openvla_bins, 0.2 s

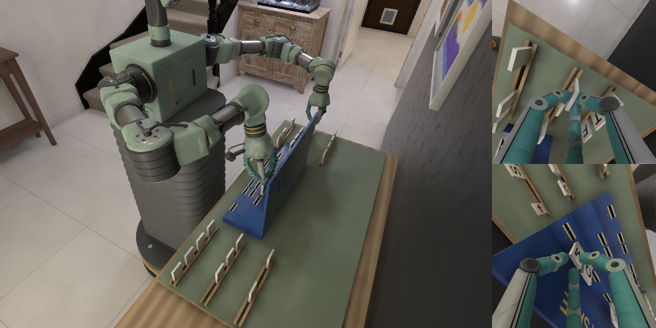R 50 38 834, 16 82 55, -3 -55 83, 20, tips 0 -19 147, 16 9 146, -16 9 147. L 323 -202 1301, 0 76 65, 86 -34 39, 2, tips 0 8 146, 10 -7 147, -6 -2 146. Base. Camera 804, 4 -74 -67

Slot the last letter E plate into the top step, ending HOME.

99 143 125 131 126 132 37 128 128 128 128 128 128 128 128 128 111 116 100 128 129 127 0 128 128 128 128 128 128 128 128 128 128 128 128
